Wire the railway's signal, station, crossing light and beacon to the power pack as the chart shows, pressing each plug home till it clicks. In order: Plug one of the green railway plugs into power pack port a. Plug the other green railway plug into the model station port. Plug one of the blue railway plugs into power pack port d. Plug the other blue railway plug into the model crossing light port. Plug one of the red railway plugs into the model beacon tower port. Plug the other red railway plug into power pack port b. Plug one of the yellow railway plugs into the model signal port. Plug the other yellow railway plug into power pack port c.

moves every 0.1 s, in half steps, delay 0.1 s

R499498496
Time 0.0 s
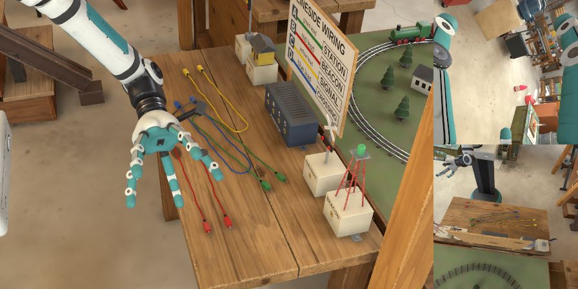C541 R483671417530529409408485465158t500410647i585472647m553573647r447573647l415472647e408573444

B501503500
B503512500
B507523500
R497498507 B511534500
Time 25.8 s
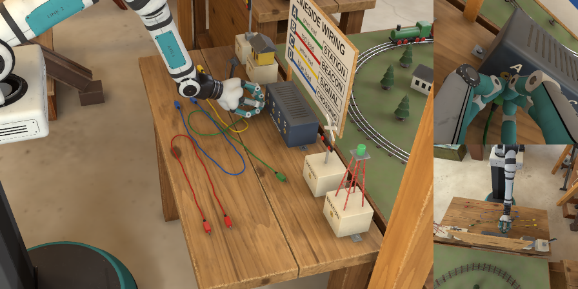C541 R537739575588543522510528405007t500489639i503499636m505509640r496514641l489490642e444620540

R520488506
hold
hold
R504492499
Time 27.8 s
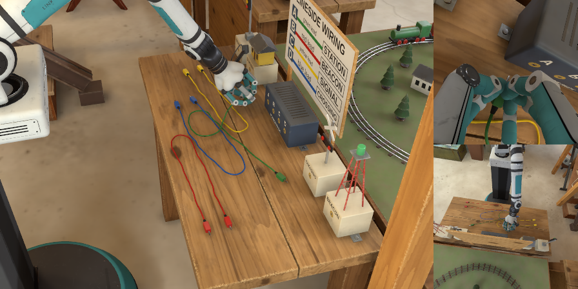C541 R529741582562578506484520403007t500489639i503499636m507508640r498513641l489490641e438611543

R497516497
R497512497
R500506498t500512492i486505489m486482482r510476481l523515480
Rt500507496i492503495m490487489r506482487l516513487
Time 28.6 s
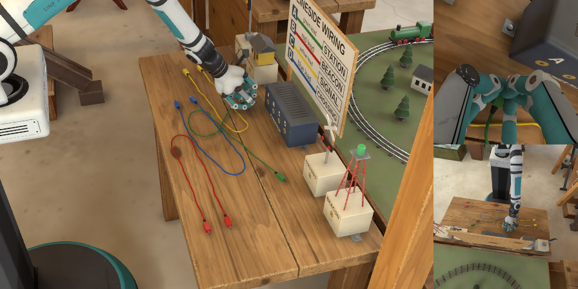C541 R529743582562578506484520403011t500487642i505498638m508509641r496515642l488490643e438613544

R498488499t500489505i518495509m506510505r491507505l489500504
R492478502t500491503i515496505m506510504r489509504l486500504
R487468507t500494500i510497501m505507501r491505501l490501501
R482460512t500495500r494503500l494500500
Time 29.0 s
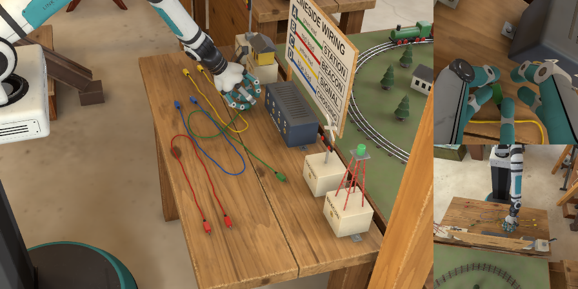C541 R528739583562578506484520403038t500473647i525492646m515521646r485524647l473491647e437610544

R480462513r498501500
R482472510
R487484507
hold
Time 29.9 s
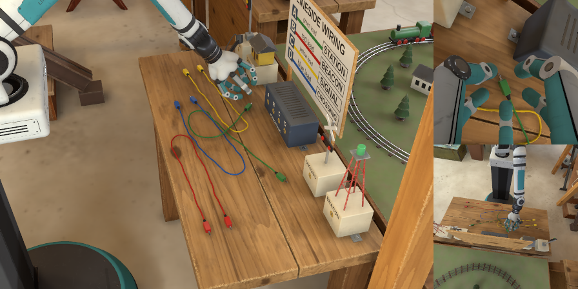C541 R524733586560579509491519402044t500470646i529491646m518524646r482525647l471491646e434604542

R498498490498458509500
R497500488500456508500
R498498490501460504500
R496498491500464502500
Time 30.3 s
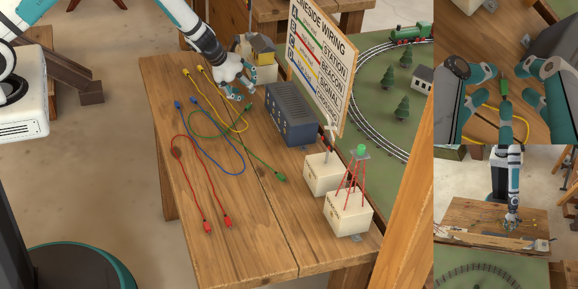C541 R524733585550583525520517404044t500470646i529491646m518524646r483525647l471491646e436602536

R496498491502466500500
R498498490504466499500
R498500490503464497500
R498500490505458497500
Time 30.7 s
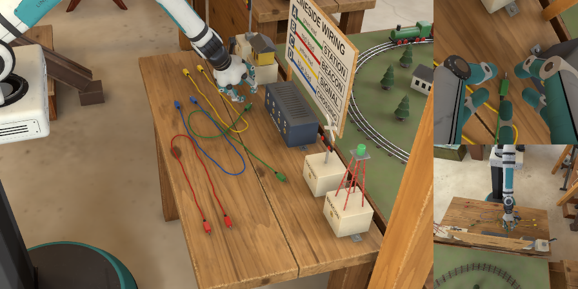C541 R523733584542582538545518412044t500470646i529491646m518524646r483525647l471490646e439603531

R498500490507456494500
R498500492507466494500
R499500494505480497500
hold
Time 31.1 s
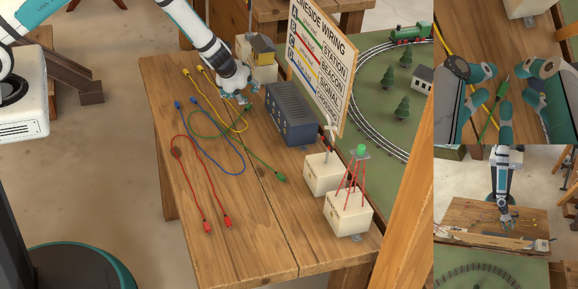C541 R523733583532579552567519429044t500470646i529491646m518524646r483525647l471490646e442605527

R498498499
hold
hold
R509512494
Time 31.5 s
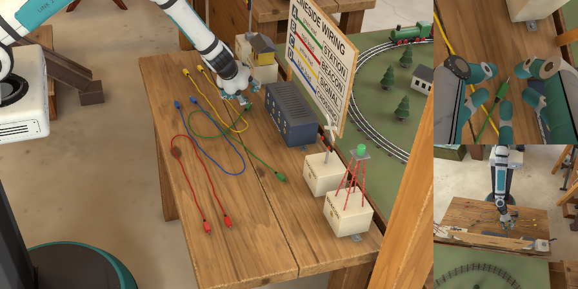C541 R523734583532579553569519430044t500470646i529491646m518524646r483525647l471490646e443605527

R517528492500498500500
R517532494
R513528495501500498500
R507526496
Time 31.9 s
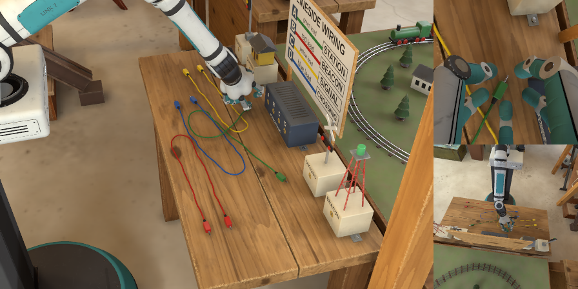C541 R526739582531579553569519431044t500470646i529491646m518524646r483525647l471490646e446611527

R505524495
R503516497
R499514496t500502500i499500500m499499500r501498500l501501500
R498508499t500501500r501498499
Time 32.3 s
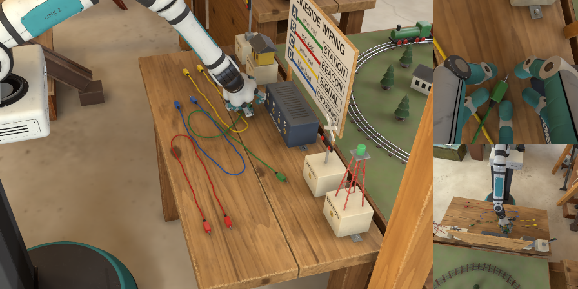C541 R527744582532578553569519431043t500470646i529491646m518524646r483524647l472490646e448615527

Rt500507497i490503496m494492496r506491496l509504496
R500504500t500515493i479507490m487482489r512482489l520508490
Rt500520489i473509484m483477484r516477484l526510484
Rt500514494i482506490m489485490r511483489l518508490
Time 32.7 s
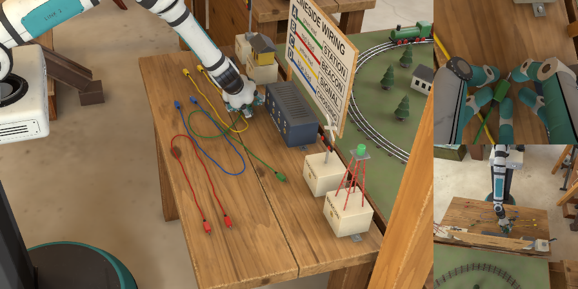C541 R527746582532579553569519431019t500481642i516495641m509513640r492516642l484492642e448616527

Rt500489507i513496509m508512509r489507507l487500507
Rt500490506i512497509m505509507r492503505l492503505
R499498496t500499501i501501502m498499501r499493498l504506498
R499500496t500497502i507498503m504505503r495503502l495502502
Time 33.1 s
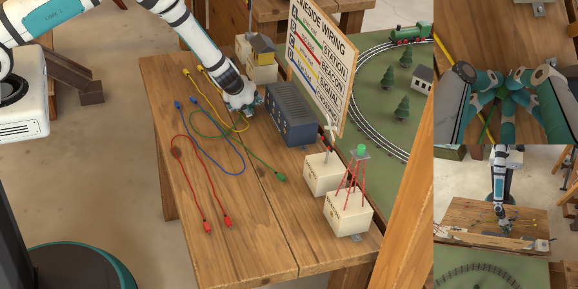C541 R527746582532578553569519431026t500478645i518494644m511516644r489518645l480491645e448616527

Rt500498502i504499503m503503503r495503503l494501503
Ri505498503m504505503r495502502l495501502
R498500499t500505498i493502497m495494497r504492497l506504497
Rt500514493i481506489m488484489r511483490l518508490
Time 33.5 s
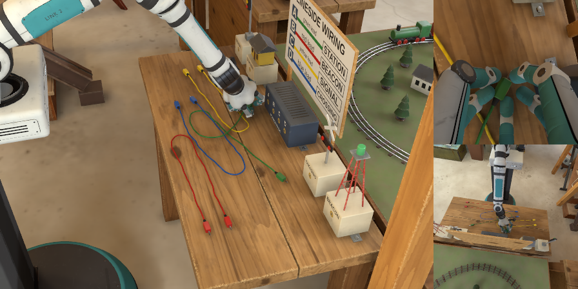C541 R528745582532578553569519431029t500477646i521493646m513518646r488519646l480491646e448616527

Rt500517491i478507486m486481486r513480486l521509487
Rt500519488i474509481m484478481r515474479l527513480
Rt500519486i476509479m484478477r516471473l529516474
Rt500518487i478508481m484478478r515472475
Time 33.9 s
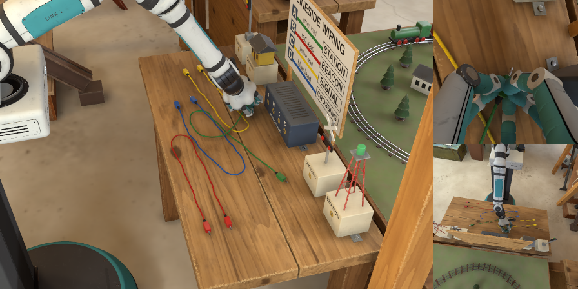C541 R527746582532578553569519430008t500488641i506497638m506508640r496514642l488491642e449616527

Rr513473475l527517475
R498496499t500516488
R498492499
R497486497
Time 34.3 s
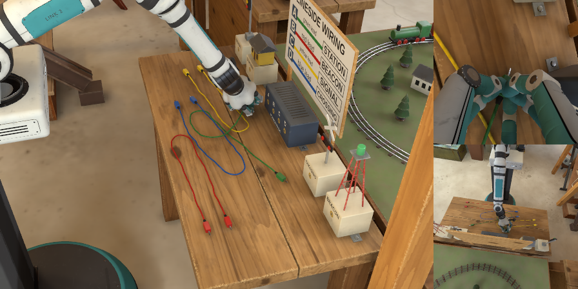C541 R527746582532578553569519431006t500489641i504498638m506507640r497513642l489490642e448616527

R499480496
R500470498
R498462499
R498460499
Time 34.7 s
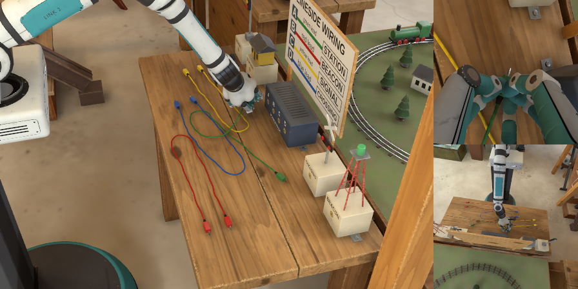C541 R527742582532578553569519430006t500489641i504498638m506507640r497513642l489490642e447613527

R500464498
R497480497
R497492497
hold
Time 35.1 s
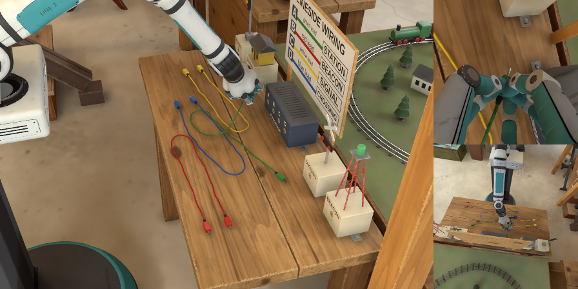C541 R527735582532578553569519430006t500489641i504498638m506507640r497513642l489490642e445608526

R500498498
hold
R497492497497504503500
R494486493493512504500
R489486490489522505500
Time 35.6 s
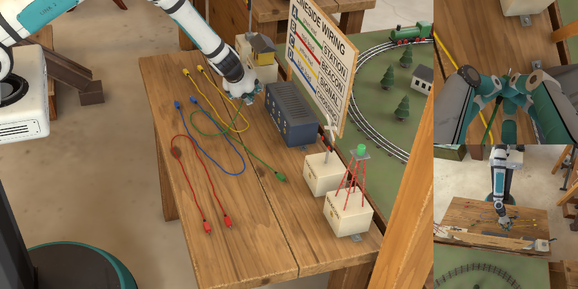C541 R527734582532580551567519429006t500489641i504498638m506507640r497513642l489490642e444606526

R485490487487528505500
R484494485488528503500
R486498483490528500500
R486502483490528500500
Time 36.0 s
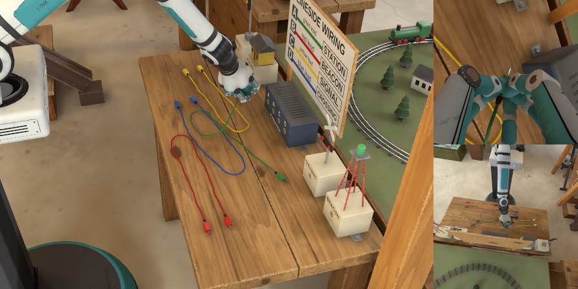C541 R525733579539585537551513415006t500489641i504498638m506507640r497513642l489490642e439602529

R487506480492538494500
R485512479496552484500
R487516478500550482500
R494514483504538483500
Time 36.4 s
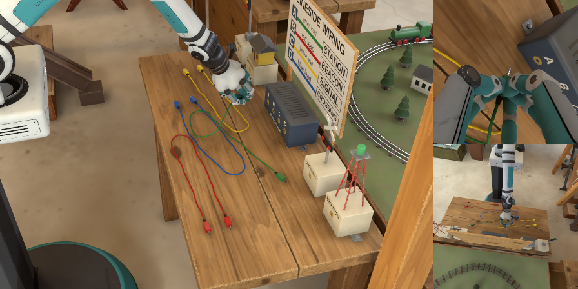C541 R523735575553583519523507403006t500489641i504498638m506507640r497513642l489490642e436601535

R504512489510530483500
R509512494516526482500
R512510499518520481500
R515506501517516484500
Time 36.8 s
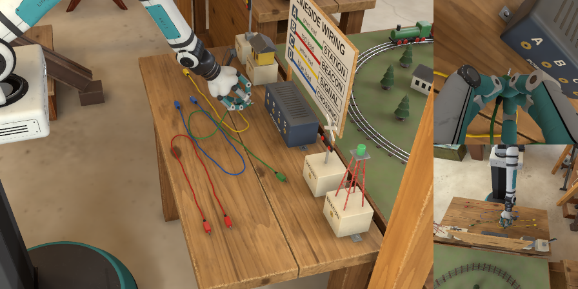C541 R525738573567573513503515401006t500489641i504498638m506507640r497513642l489490642e437605538

R515502503516512488500
R513502501510506491500
R510500500505502495500
hold
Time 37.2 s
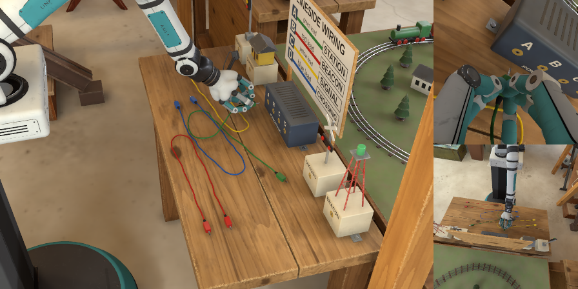C541 R528739574573567514497524403006t500489641i504498638m506507640r497513642l489490642e439608539

hold
hold
hold
R506498499501500498500
R515498501503500495500
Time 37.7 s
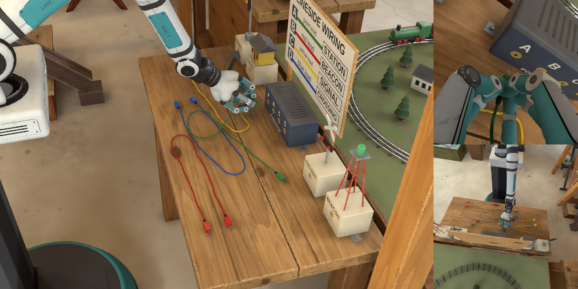C541 R529739574574566515497525403006t500489641i504498638m506507640r497513642l489490642e439609539

R516498500r512472475
R515496501
R511496502
R508498500
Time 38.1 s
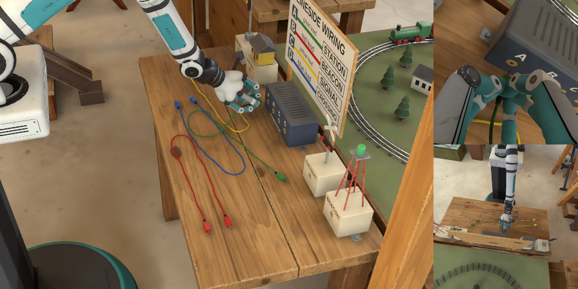C541 R532739575575565515498525403006t500489641i504498638m506507640r497513642l489490642e440610539

R508498500
R508496500
R506496501
R504498499
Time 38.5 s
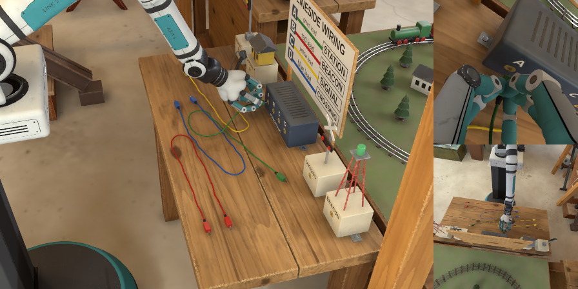C541 R534739575575565515498525403006t500489641i504498638m506507640r497513642l489490642e441611539

hold
hold
R501500498501498496500
R501502496501498494500
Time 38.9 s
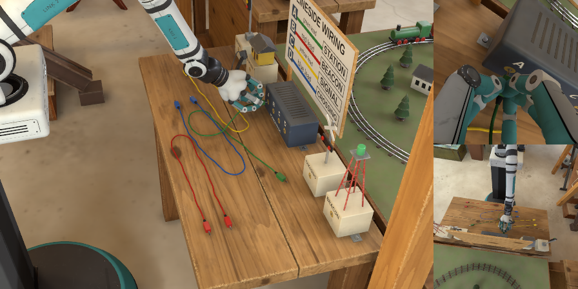C541 R535739575575564516499525403006t500489641i504498638m506507640r497513642l489490642e441612539

hold
R501498498501500498500r513473475
R499498496503500487500
R499500496506500474500
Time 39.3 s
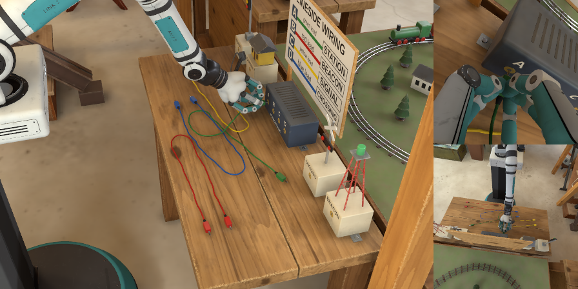C541 R535739575579559517501526404006t500489641i504498638m506507640r498513642l489490642e441613539

R497500497509500469500
R497498497508500472500
R499496496504500483500
hold
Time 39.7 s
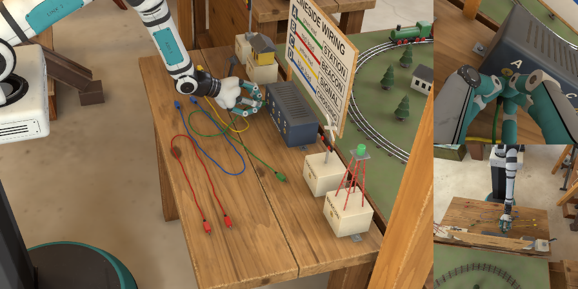C541 R534739575588543520506530405006t500489641i504498638m506507640r498513642l489490642e443619541

R501496498501502498500
R504498499r512473476
R508498500
R514496499
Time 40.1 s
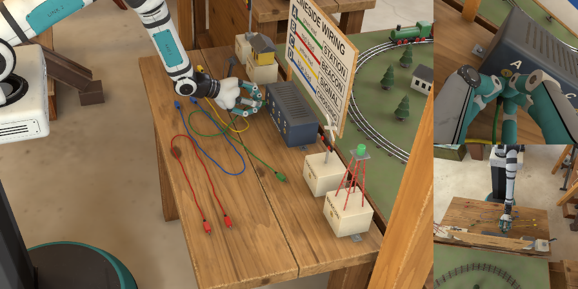C541 R535739575588543519506531405006t500489641i504498638m506507640r498513642l489490642e443619541

R516496500
R516496500
R519498502
R521498501
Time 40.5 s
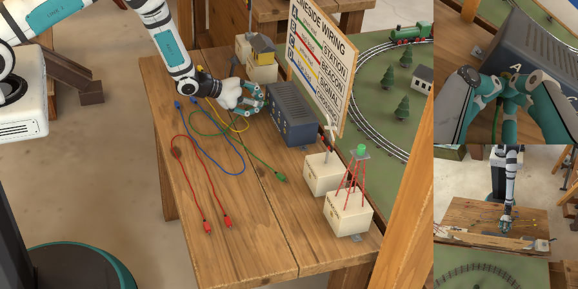C541 R536739576588543519506531405006t500489641i504498637m506507640r498513642l489490642e444620541

R523496503l526517476
R523494503
hold
hold
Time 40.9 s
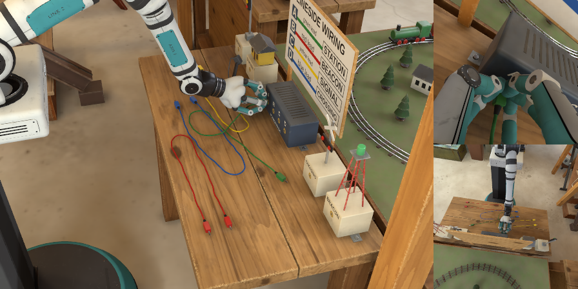C541 R539739576588543519506531405006t500489641i504498637m506507640r498513641l489490642e444621541

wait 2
R503498497
R506498499
R508498498
R510498500
R512498499
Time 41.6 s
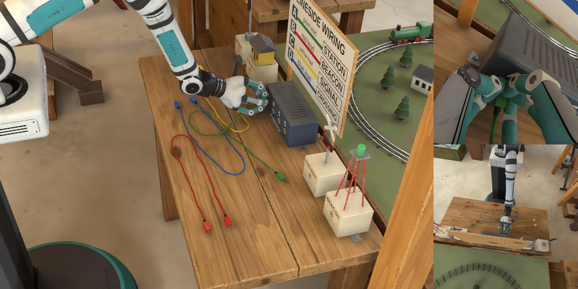C541 R539739576588543519506531405006t500489641i504498637m506507640r498513641l489490642e444621541

R515500501
R515498501
R515498501
hold
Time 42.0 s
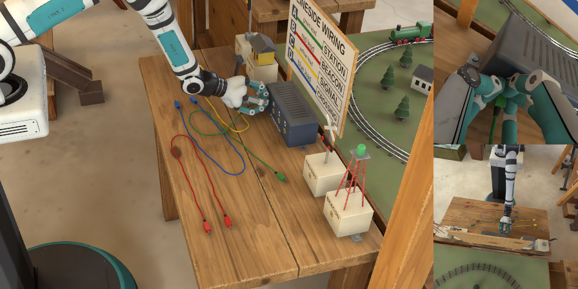C541 R540739577588543519506531405006t500490640i504498637m506507640r498513641l490490642e444621541

hold
R503498497
R495498495i481507483m484479479
R491496496t500510494i488505491m489485487r508479485l519514485
R488494494t500498502i504500503m499500500r498494498l503507498
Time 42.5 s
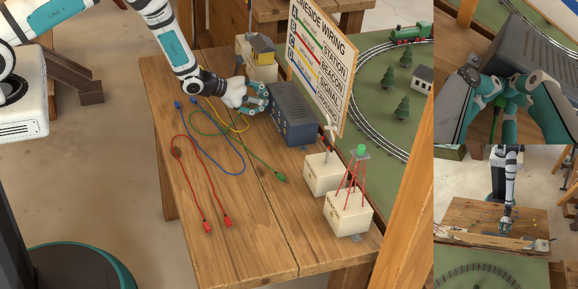C541 R540739577589542519506531405006t500489641i504498637m506507640r498513641l489490642e444621541

R484492493t500488505i517495508m507511506r489505504l489502504
R482490492t500489505i517496508m507511506r491507504l489503504
R482488494t500488503i517495506m507511504r488509504l486500503
R485486495t500496501i507498503m503505502r491505503l491502502
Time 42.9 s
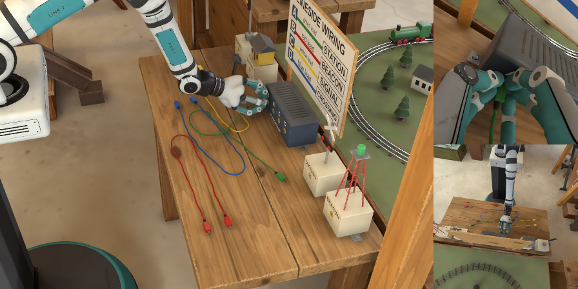C541 R537737576589542519506531405026t500479646i518494645m512516645r490518645l480491646e443618541

R485484495t500495501i506498501m503505501r494504501l492500501
R482478492t500495501i506498501m504505501r497503500l496500500
R479470482498508500500t500495500
R483462469494518501500
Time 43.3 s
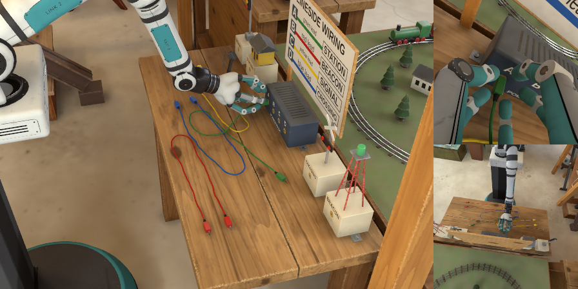C541 R533733574589543518505531405041t500472647i526491647m516522647r483523647l471492647e440613541

R491460445491530504500l500499500
R501460418487542507500
R513470398490550509500
R524480390493554512500
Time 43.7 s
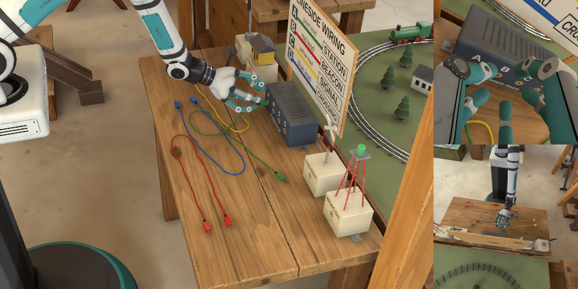C541 R532725560588546493480523405044t500470646i528491647m518524647r482524647l471491647e437606539

R531488384497556515500
R534494383504556516500
R537500385510556516500
R537506385514556517500
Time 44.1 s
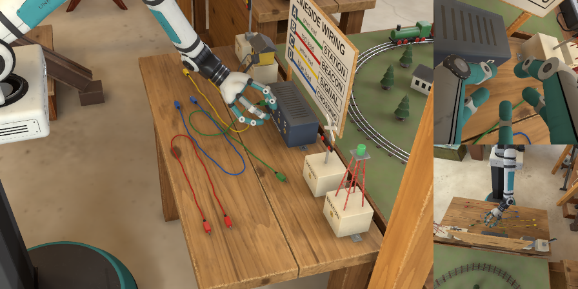C541 R538724537576554463446519418044t500470646i528491647m518524647r482524647l471491647e440606534

R538514389521552518500
R538520397526548516500
R530524415526540515500
R522526437523530511500
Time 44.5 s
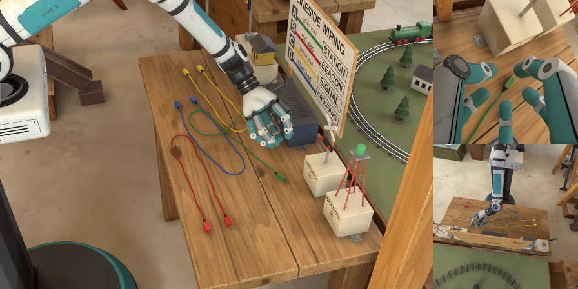C541 R547728511546571447414520452044t500470646i528491647m518524647r482524647l471491647e449613522

R512524462516518507500
R504520481509510504500
R501512494
hold
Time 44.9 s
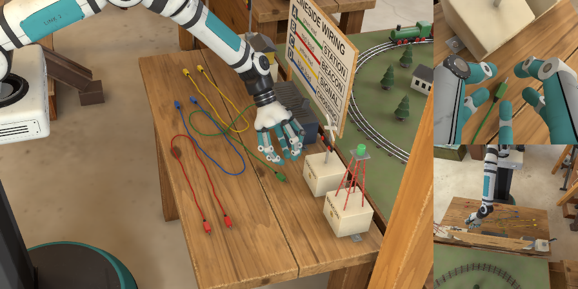C541 R549734504535579450408519466044t500470646i528491647m518524647r482524647l471491647e452618518

hold
hold
R492510492
R486524485
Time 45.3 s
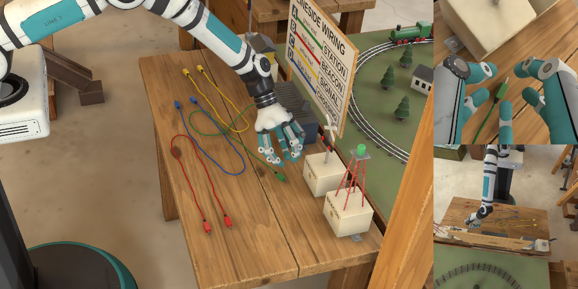C541 R549734504536579450408520465044t500470646i528491647m518524647r482524647l471491647e452618518

R486530483
R491528488
R492526494
R495522495
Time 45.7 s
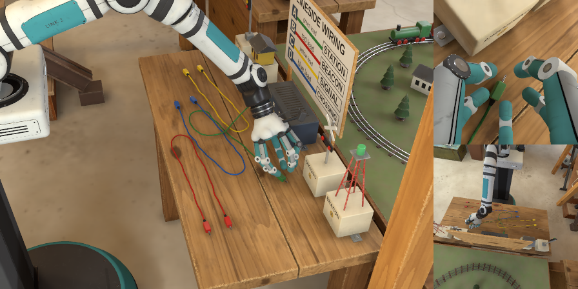C541 R547742501536579450408520466044t500470646i528491647m518524647r482524647l471491647e453621517

R497518497
R498514499t500501501i498501500m498498500r502498500l502501500
R498508499t500502499i495502498m497496498r503496498l504501498
R498506499t500509497i486505494m491488494r507489495l513505495
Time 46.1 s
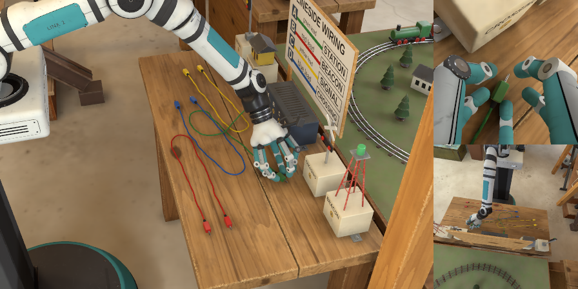C541 R547745501536579450408520465041t500471647i527491647m517523647r485523646l474491646e454623517

Rt500519491i474508486m484478486r514479487l524509487
R500502498t500526485i466511476m479471476r520472477l533511477
Rt500522486i472509478m483476478r517473477l529512477
R498498499t500513491i483507486m487483483r511477481l524515479
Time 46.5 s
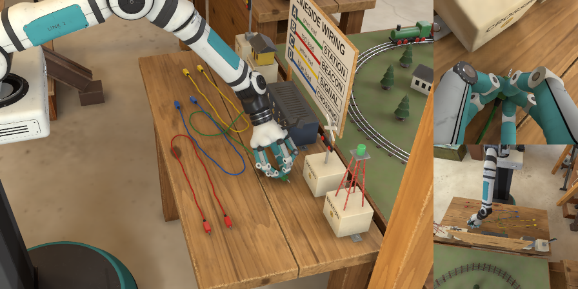C541 R547746501536579450408520466008t500488639i505497636m506507638r497513640l488490641e454623517

Rt500511492i485506488l522517480
Rl522516480
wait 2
R498496499
R498490499
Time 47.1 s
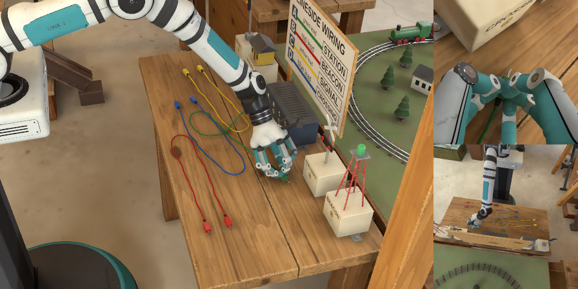C541 R547746501536579450408520465007t500488639i505497635m506508638r497513640l488490641e454623517

R500482498
R500474498
R498466499
R498462499
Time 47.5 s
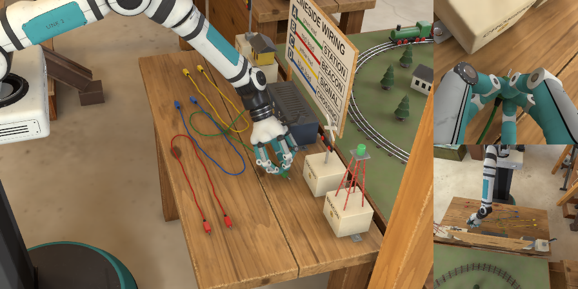C541 R547741501536579450408520465007t500488639i505497635m506508638r497513640l488490641e453619517

R500462498
R498472499
hold
hold
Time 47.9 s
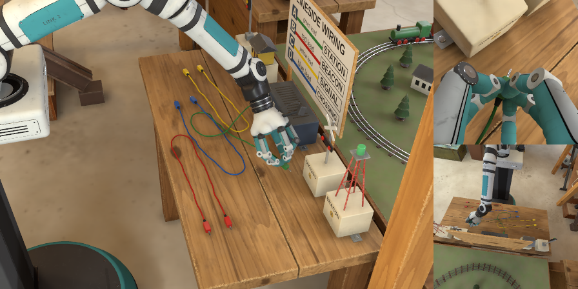C541 R546735501536579450408520465007t500488639i505497635m506508638r497513640l488490641e451616517

R500498498
hold
R496492507500496500500
R487482524498490500500
R474476549496484501500
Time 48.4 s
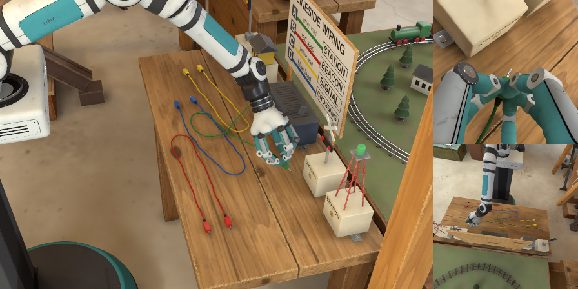C541 R546734502537579450409519463007t500488639i505497635m506508638r497513640l488490641e450613518

R464478576497478503500
R459484596497472503500
R454490603497470503500
R453494605497470503500
